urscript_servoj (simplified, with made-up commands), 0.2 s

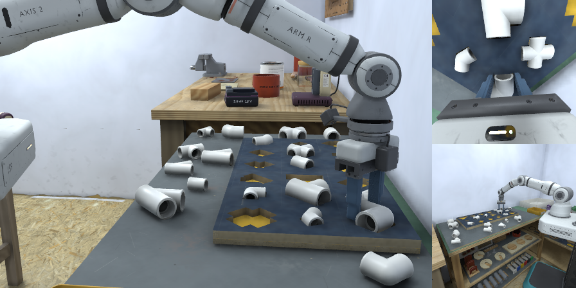R joints 15 70 48 0 62 -134, 767 -191 52, 0 0 -100, 87 49 0, 47. Torso joints 550. Base. Camera 404 -880 349, 16 96 -24, 99 -16 -1
servoj([0.2637, 1.2273, 0.8405, -0.0026, 1.0748, -2.3411])
rq_move(147)
set_torso([0.550])
set_base([0.000, 0.000, 0.0000])

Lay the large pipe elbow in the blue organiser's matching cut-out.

rq_move(126)
